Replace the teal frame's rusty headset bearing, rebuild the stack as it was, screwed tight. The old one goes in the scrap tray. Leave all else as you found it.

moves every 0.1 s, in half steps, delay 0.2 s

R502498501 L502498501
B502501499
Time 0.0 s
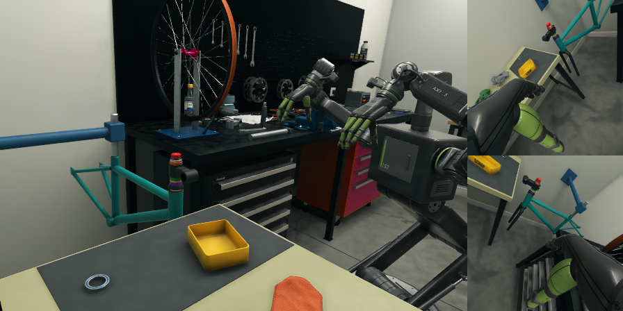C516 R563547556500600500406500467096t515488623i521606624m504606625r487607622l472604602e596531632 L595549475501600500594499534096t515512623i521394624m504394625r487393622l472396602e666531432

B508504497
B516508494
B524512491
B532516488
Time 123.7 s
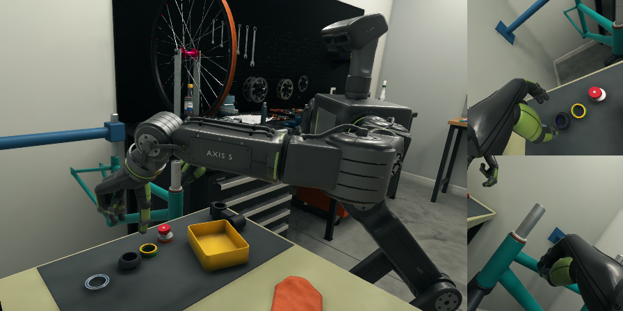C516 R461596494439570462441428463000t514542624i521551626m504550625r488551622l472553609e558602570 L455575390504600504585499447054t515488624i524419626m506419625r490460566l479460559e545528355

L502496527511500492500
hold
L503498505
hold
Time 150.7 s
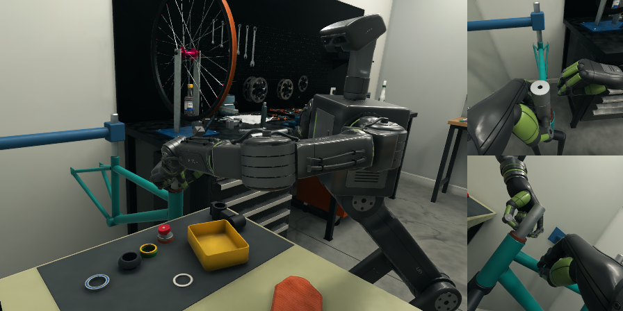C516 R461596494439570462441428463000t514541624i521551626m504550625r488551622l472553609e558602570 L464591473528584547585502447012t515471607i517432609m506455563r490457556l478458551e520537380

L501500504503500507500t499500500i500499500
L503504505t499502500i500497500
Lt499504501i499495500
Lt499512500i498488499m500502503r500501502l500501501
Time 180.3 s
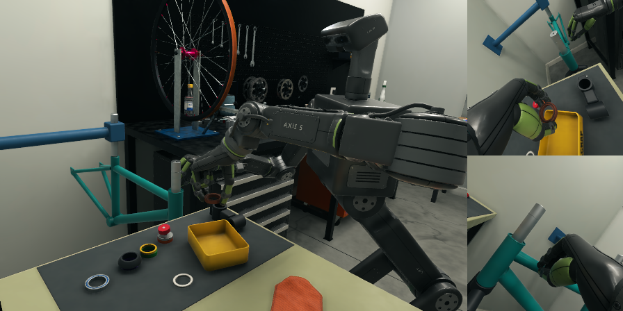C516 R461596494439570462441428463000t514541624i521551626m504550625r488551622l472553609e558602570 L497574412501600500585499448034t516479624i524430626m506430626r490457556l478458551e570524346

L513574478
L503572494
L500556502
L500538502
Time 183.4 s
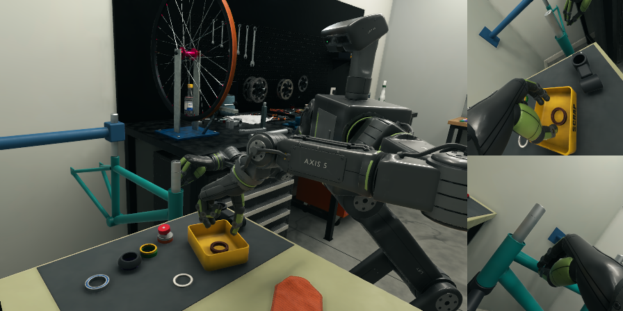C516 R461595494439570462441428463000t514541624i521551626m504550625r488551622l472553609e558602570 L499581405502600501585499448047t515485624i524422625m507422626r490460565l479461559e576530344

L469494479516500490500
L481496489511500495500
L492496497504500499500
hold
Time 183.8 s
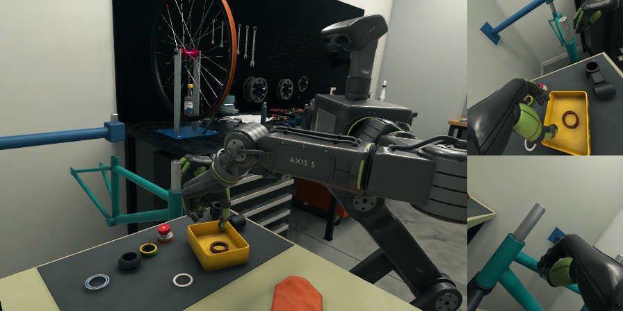C516 R461596494439570462441428463000t514541624i521551626m504550625r488551622l472553609e558602570 L492579401511599513585498447047t515484624i524422625m507422625r490460566l479461560e573529345

hold
hold
hold
hold
L501498504
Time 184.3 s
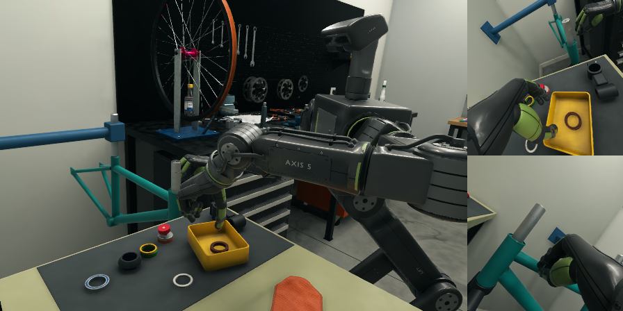C516 R461596494439570462441428463000t514541624i521551626m504550625r488551622l472553609e558602570 L492579401511598514585498447047t515484624i524422625m507422625r490460566l479461560e573529345

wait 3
Lt500501500i499499500m500501500
Lt500506501i498492501m499511495
Lt500514501i495482501m498526480
Lt500522500i495479500m499532460
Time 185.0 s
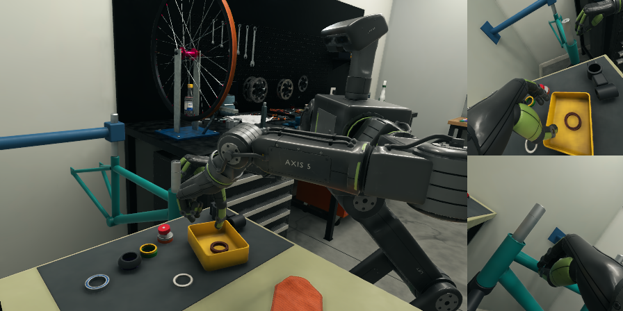C516 R461596494439570462441428463000t514541624i521551626m504550625r488551622l472553609e558602570 L492579401511598514585498447048t515486624i523420626m506425624r490460566l479461560e572529345

Lt501518499i495482497m501520461
Lt501514498i496490497m501509474
Lt500507498m501501488
Lm500501494
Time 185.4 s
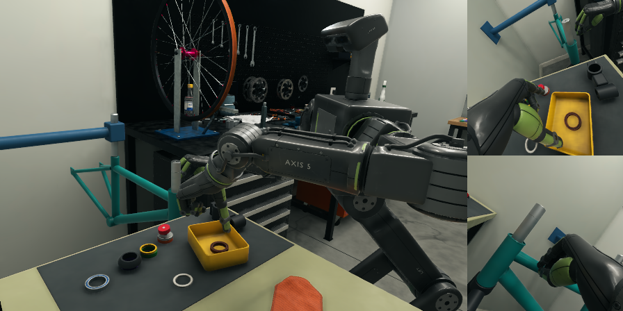C516 R461596494439570462441428463000t514541624i521551626m504550625r488551622l472553609e558602570 L492579401511598514585498447066t515508624i517398625m506456581r490460566l479461560e572529345

Lm500500496
hold
L500498500t500487501i499507500
L492498497502496500500t500484500i499511500
L481496489504492499500t500485497
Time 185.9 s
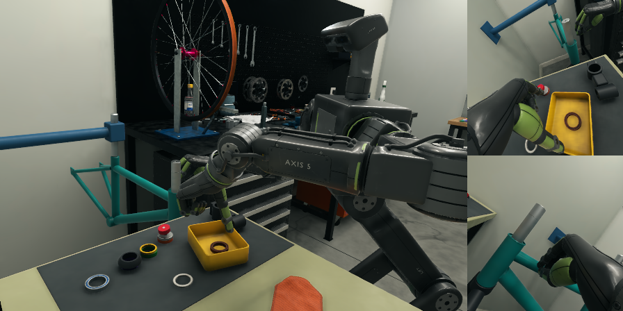C516 R461596494439570462441428463000t514541624i521551626m504550625r488551622l472553609e558602570 L492579401511598514585498447069t515512623i516399625m506456575r490460566l479461560e572529345

L465496479508488497500t500489491i500510490
L450496469511484495500t501488484i501512483
L435496460515478494500t501491494i500507496m500500499
L424496453517474494500t499500499i500499499
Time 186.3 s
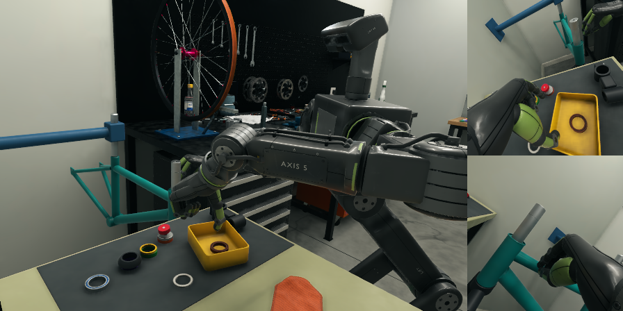C516 R461595494439570462441428463000t514541624i521551626m504550625r488551622l472553609e558602570 L487578398511598518588499452044t515494620i515412624m506456575r490460566l479461560e571528345

L420496450519472497500t499499497i500501496
L420494450521472497500t499496496i501505495m500500499r500500499l500500499
L420494450520472499500t500501498i500499498m501500500
L422498451518474501500t499500500i499500500m500500501l501500500e449504521
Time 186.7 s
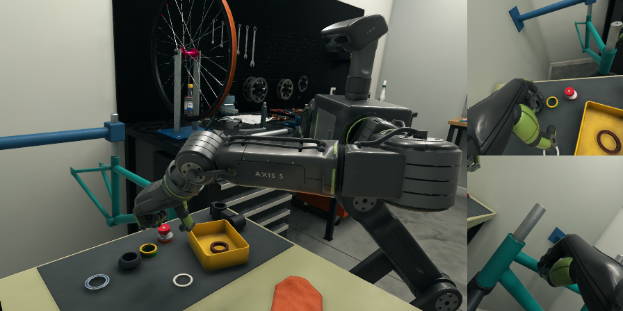C516 R461596494439570462441428463000t514541624i521551626m504550625r488551622l472553609e558602570 L471578389511594532595500468034t516487613i515419615m506456574r490460566l479461560e562527348

L428508453518476501500t500496500i500504498m500500499r500500499l501500499e450508523
L437524459516478500500t500500499i500500499m500500501r500500501l500500501
L452546471512482502500t501497499i501503499m500500499r500500499l500500499
L468562481506488501500t500503500i500497500m500500501r500500501l500500501
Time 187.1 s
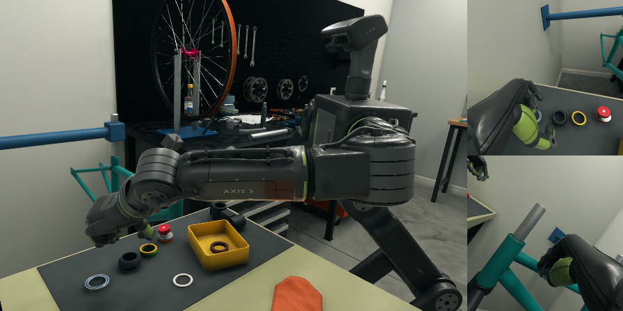C516 R461596494439570462441428463000t514541624i521551626m504550625r488551622l472553609e558602570 L452579377504587549599502489029t515484610i515423611m506456573r490460565l479461559e548530353

L487566492502494500500t500498500i500503499m500500499r500500499l500500499
L498558498t500494499i500506498m500500497r500500497l500500498
L502540500t501491498i501509497l501500497
L502522502m500500497r500500497l501499497e500526502
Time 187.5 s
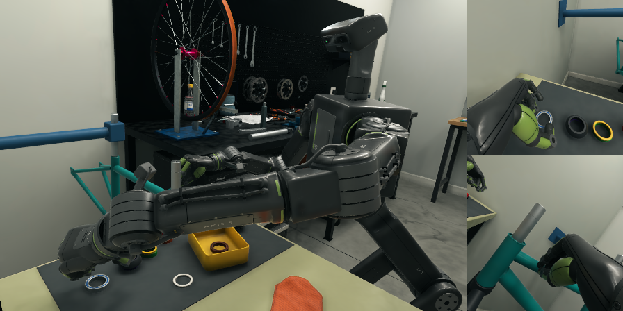C516 R461596494439570462441428463000t514541624i521551626m504550625r488551622l472553609e558602570 L446593374500585553600502497029t515484610i516423610m506456573r490460565l479461559e543538356

Lt500506499i499493499m500500503r500500502l500500502e502518500
Lr500499503l500500502
Ll500501503
Lr500500502
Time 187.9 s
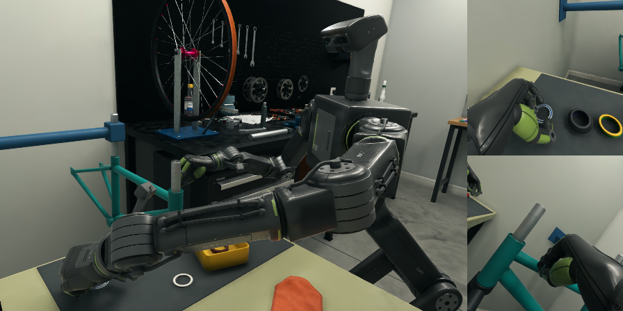C516 R461595494439570462441428463000t514541624i521551626m504550625r488551622l472553609e558602570 L446597374500585553600502497023t516480608i516426608m506457572r490460563l479461557e543541356

L500500500l500500501
L498504498
L496510497
L496514499
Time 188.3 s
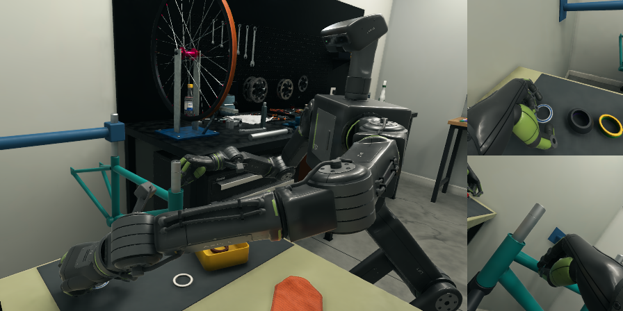C516 R461596494439570462441428463000t514541624i521551626m504550625r488551622l472553609e558602570 L446598373500585553600502497031t516485608i516421608m506456574r490460566l479461559e543541356

L498512502
L502506502
hold
hold
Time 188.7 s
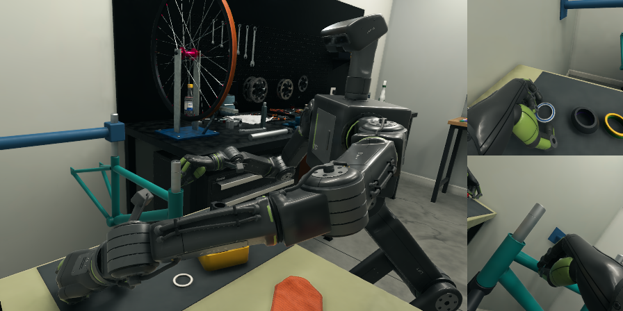C516 R461596494439570462441428463000t514541624i521551626m504550625r488551622l472553609e558602570 L445601373500585553600502497031t516485608i516421608m506456574r490460566l479461559e541543357

hold
Lt501493499i501509500
Lt502489499i502512500
L502496502i501512500
Lt501494499i500501499
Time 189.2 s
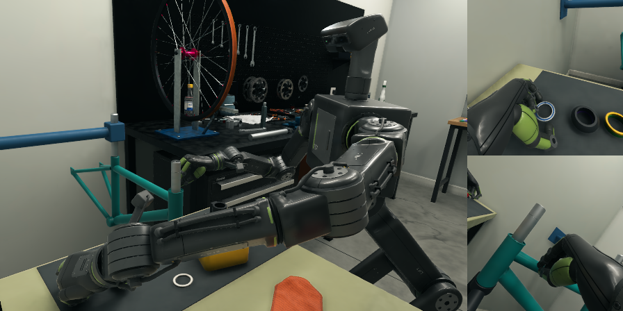C516 R461596494439570462441428463000t514541624i521551626m504550625r488551622l472553609e558602570 L445601373500585553600502497026t516482608i516425608m506456574r490460566l479461559e541543357

Lt499498498i500505497m500500499r500500499l500500499
Lt499497498i501506497m500500497r500500497l501500497
Lt499497498i501508498
Lt500495498m500500497r500500497
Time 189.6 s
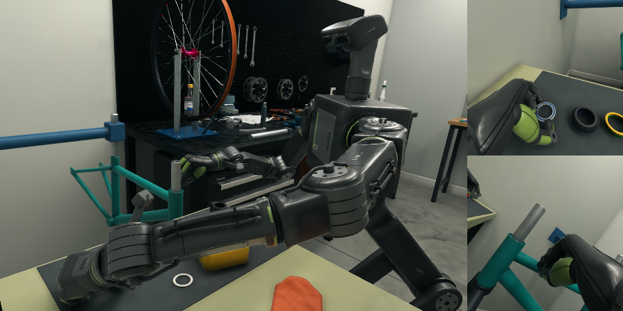C516 R461596494439570462441428463000t514541624i521551626m504550625r488551622l472553609e558602570 L445601373500585553600502497022t517479607i517428608m506456574r490460565l478461559e542543357

Lm500500497r500500497l501500497
Lm500500497
Lm500500497r500500497
Lm500500497r500500497l500500498
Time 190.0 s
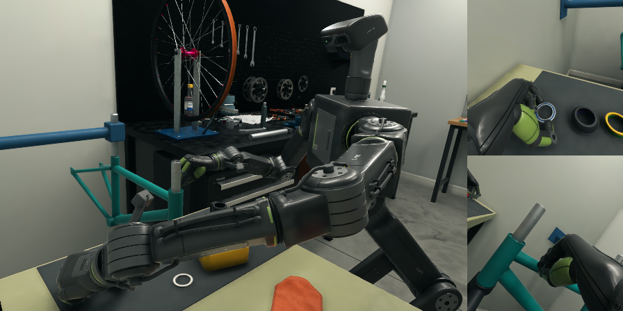C516 R461596494439570462441428463000t514541624i521551626m504550625r488551622l472553609e558602570 L445601373500585553600502497022t517479607i517429608m506456570r491460562l479461555e541543357

L502494502
L502488502m500500497r499499497l500499498
L502478502
L502466502
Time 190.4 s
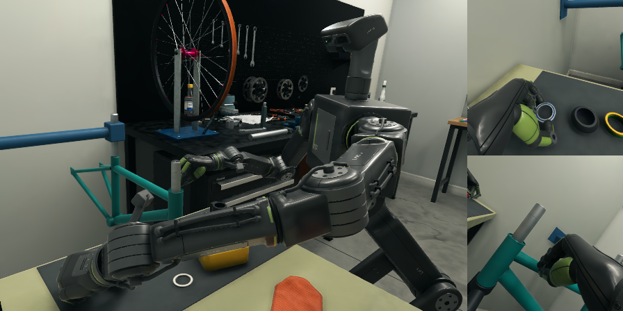C516 R461596494439570462441428463000t514541624i521551626m504550625r488551622l472553609e558602570 L445600373500585553600502497022t517479607i517429608m506456566r491460558l479461553e542543357

L502450502i501507497m500499498r500499499l500499499
L503428507
L506414515500502500500
L509414536500506500500r500498499l500499500
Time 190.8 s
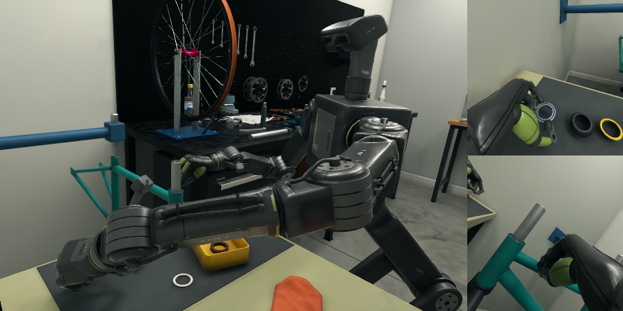C516 R461596494439570462441428463000t514541624i521551626m504550625r488551622l472553609e558602570 L445590373500585553600502497022t517479607i517429608m506455563r490459557l479459551e543539356

L512426560500508500500
L514448583500512500500
L518466598500514500500t500494498i502508497
L520478604502516500500i502509497e497484504
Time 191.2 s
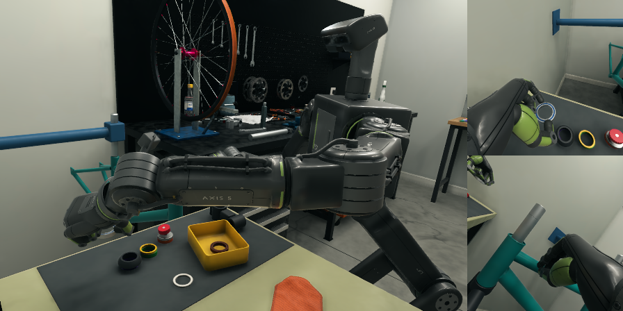C516 R461596494439570462441428463000t514541624i521551626m504550625r488551622l472553609e558602570 L447575385503585553600502491022t517479607i517429608m506455563r490457556l478458551e545532355

L520482604500516500500i501508497e489482508
L520484604500516500500t500495498i501507497e484484512
L519484606500516500500e480486515
L519484606500516500500i501507497e475486519
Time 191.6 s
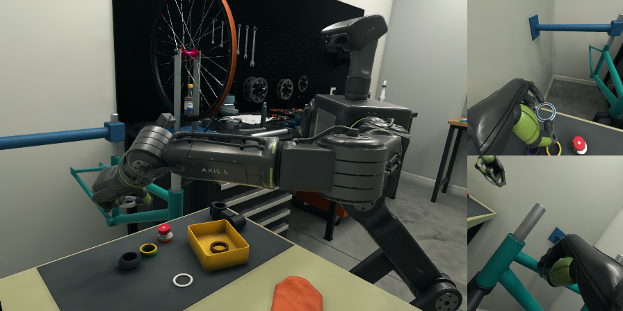C516 R461596494439570462441428463000t514541624i521551626m504550625r488551622l472553609e558602570 L451572407509585552598503479022t517479607i517429608m506455563r490457556l478458551e544529356

L519484606500516500500e473484522
L520482604502516500500e466484527
L520484604500516500500
L520484604500514500500
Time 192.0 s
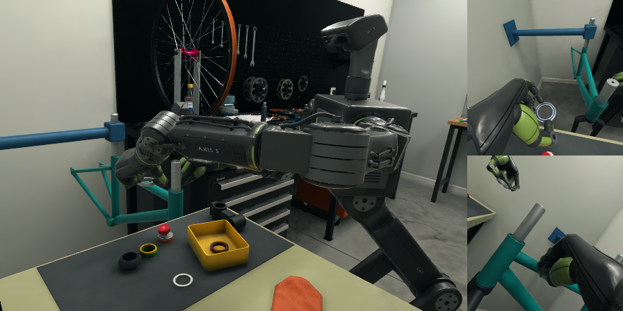C516 R461596494439570462441428463000t514541624i521551626m504550625r488551622l472553609e558602570 L455569426514585551595502469022t517479607i517429608m506455563r490457556l478458551e539526359

L519486606500516500500
L520484604500516500500e459484545
L520484604502516500500e461478549
L518484598502514500500e463482549
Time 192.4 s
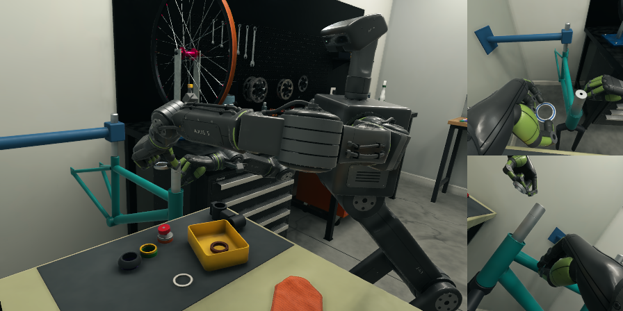C516 R461596494439570462441428463000t514541624i521551626m504550625r488551622l472553609e558602570 L459566451521585548590502457022t517479607i517429608m506455563r490457556l478458551e529522369

L516490585500512500500
L513504566500510502500
L510518544
L507522521500502500500
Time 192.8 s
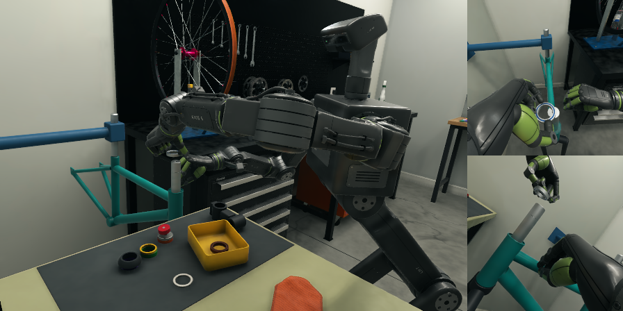C516 R461596494439570462441428463000t514541624i521551626m504550625r488551622l472553609e558602570 L462565470525585546586503448022t517479607i517429608m506455563r490457556l478458551e522520379

L503520505
hold
L502502498
L502498500
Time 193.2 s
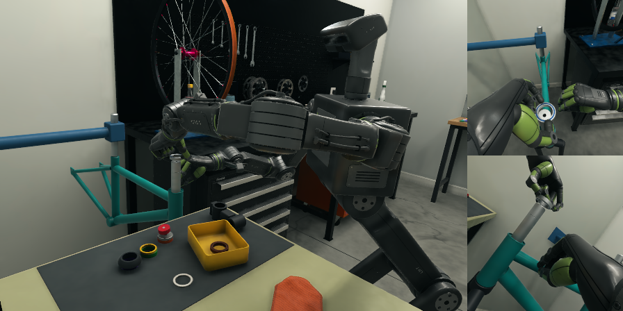C516 R461596494439570462441428463000t514541624i521551626m504550625r488551622l472553609e558602570 L463569473526585546585502448022t517479607i517429608m506455563r490457556l478458551e521521380

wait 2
L500502498t499495499
L498504498
L500502498
hold
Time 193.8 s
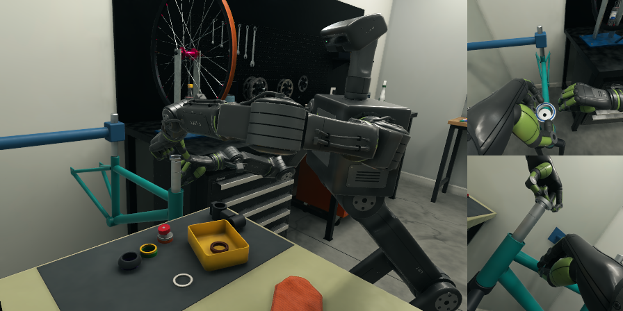C516 R461596494439570462441428463000t514541624i521551626m504550625r488551622l472553609e558602570 L463570473526585546585503448022t517479607i517429608m506455563r490457556l478458551e521522380

hold
hold
hold
hold
L502498498
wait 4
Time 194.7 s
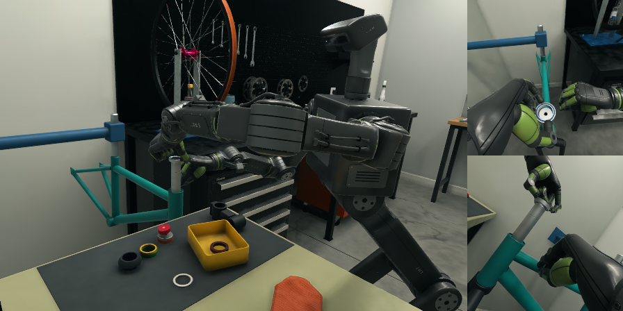C516 R461596494439570462441428463000t514541624i521551626m504550625r488551622l472553609e558602570 L463570472526585546585503448022t516480607i517429608m506455563r490457556l478458551e521522380

hold
L502500500
L502502500
L502504500
L502506500
L502504500
L502502500
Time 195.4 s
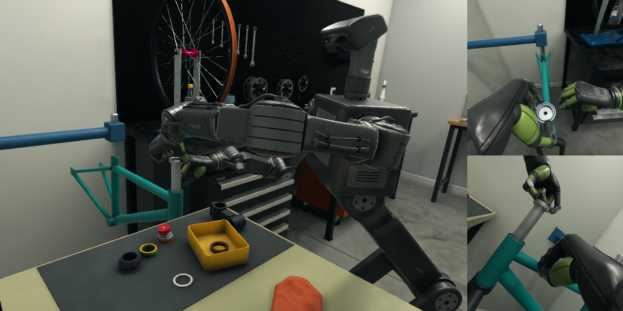C516 R461596494439570462441428463000t514541624i521551626m504550625r488551622l472553609e558602570 L463571472526585546585502448022t516480607i517429608m506455563r490457556l478458551e521523380

hold
hold
hold
L502508498
L502522498
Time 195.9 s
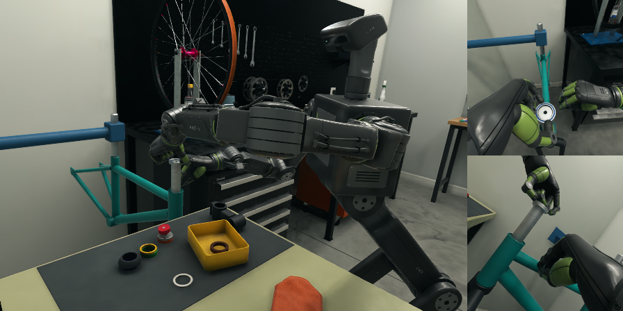C516 R461596494439570462441428463000t514541624i521551626m504550625r488551622l472553609e558602570 L463572472526585546585503448022t516480607i517429608m506455563r490457556l478458551e520523380

L502542500e495516503
L502558500e493524505
L502564500e493534503
L502562498e493538503
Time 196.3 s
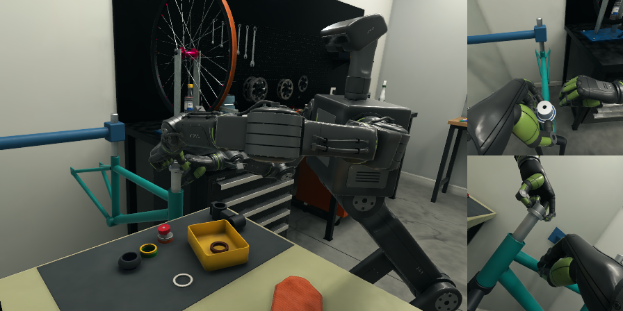C516 R461596494439570462441428463000t514541624i521551626m504550625r488551622l472553609e558602570 L463581472526585546585502448022t516480607i517429608m506455563r490457556l478458551e520527381

L500550498e495530503
L500538500e495522505
L502524500e495516505
L502516500e500512500
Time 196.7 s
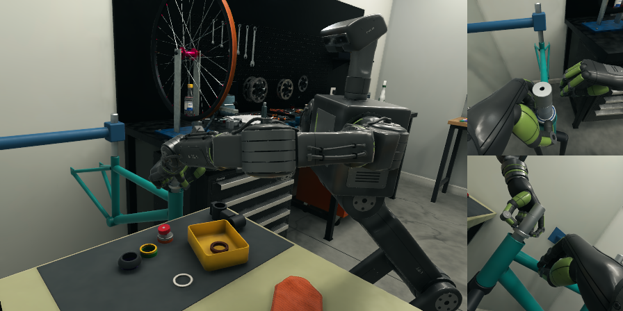C516 R461596494439570462441428463000t514541624i521551626m504550625r488551622l472553609e558602570 L463592472526585546585502448022t516480607i517429608m506455563r490457556l478458551e519533381

Le497504504
Lt500494498
Lt500493497i501508497
Lt500494498i501507498
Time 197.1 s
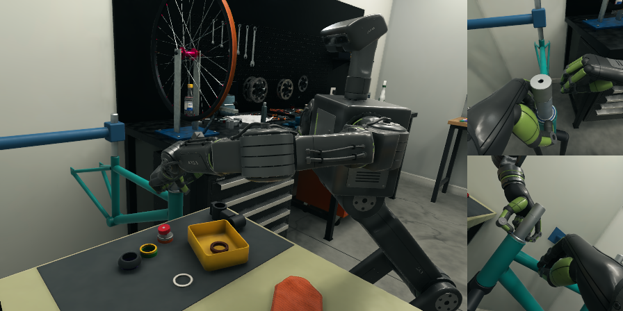C516 R461596494439570462441428463000t514541624i521551626m504550625r488551622l472553609e558602570 L463594472526585546585503448022t517480607i517429608m506455563r490457556l478458551e518534382

Lt500496499i501505499
L502500498t500499500i500502500
Lt500501500i500499500
Lt498503500i499497500
L502500500t498506501i499494500
Lt498507502i499492500m500501505r500502504l501502502
Lt498507502i499495500m500502507l500501503
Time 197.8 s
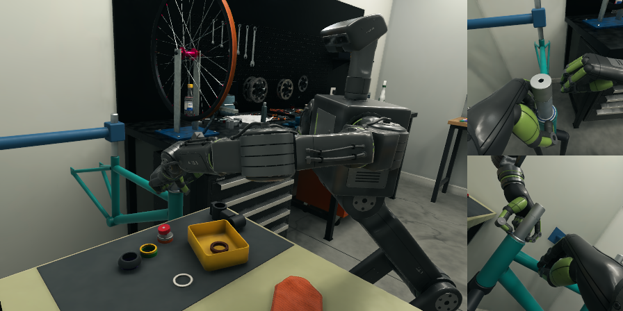C516 R461596494439570462441428463000t514541624i521551626m504550625r488551622l472553609e558602570 L463594472526585546585503448026t517482607i516426608m506455563r490457556l478458551e518534382

Lt498506502m500502508r500502507l501502506
Lt500500499m500500506
Lt501497498m500499504l500500503
Lr500500502l500500502
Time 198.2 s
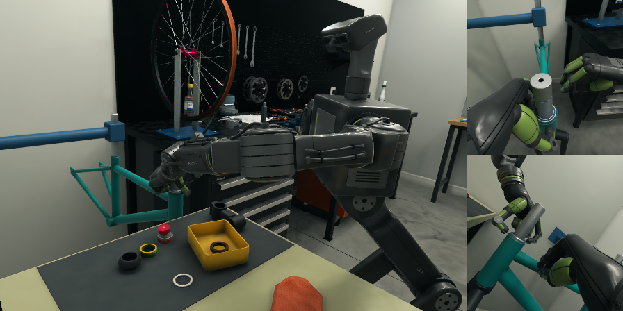C516 R461596494439570462441428463000t514541624i521551626m504550625r488551622l472553609e558602570 L463595472526585546585502448034t515488609i516421608m506457571r490459563l479461557e518534382

Lm500500502r500500502l500500502
L502496500m500500502
L502486500r500500502
L502472500
L504448501
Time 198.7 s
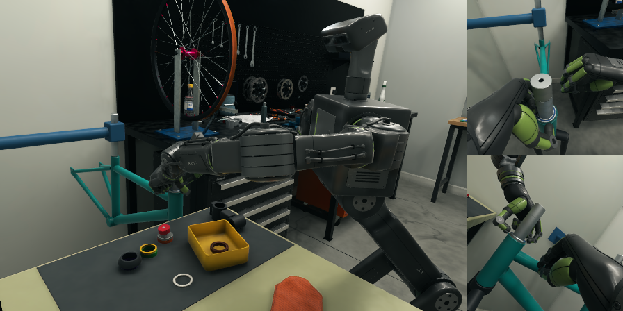C516 R461596494439570462441428463000t514541624i521551626m504550625r488551622l472553609e558602570 L463594472526585546585502448031t516485607i516421608m506457574r490459565l479461559e519534381

L504426501
L504406501e509452495
L504398501500502500500e508448499
L505404495
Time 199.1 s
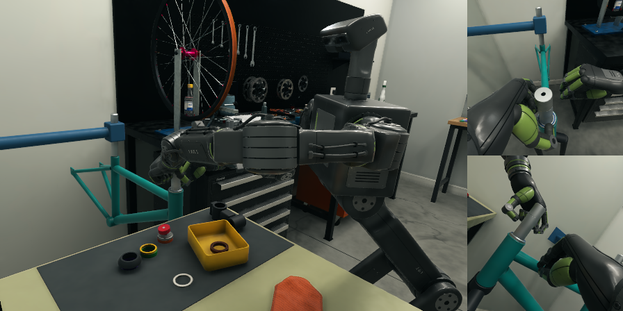C516 R461596494439570462441428463000t514541624i521551626m504550625r488551622l472553609e558602570 L463582472526585546585503448031t516485607i516421608m506456575r490460566l479461559e520526380

L507424483
L512454459
L517480436m500500499
L520502414e542514443
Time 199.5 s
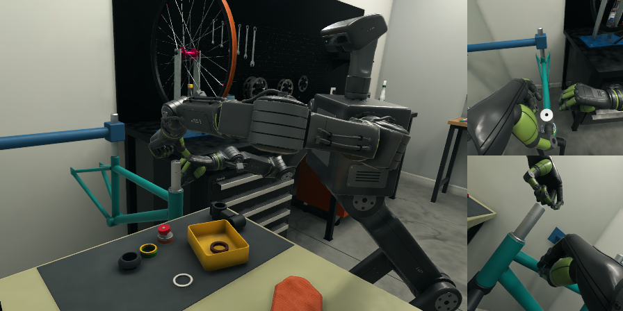C516 R461596495439570462441428463000t514541624i521551626m504550625r488551622l472553609e558602570 L463564470526585546585503447031t516485607i516421608m506456575r490460566l479461559e523520377

L524512400e551520439
L525516396e557526437
L525518396e559526444
L525516396
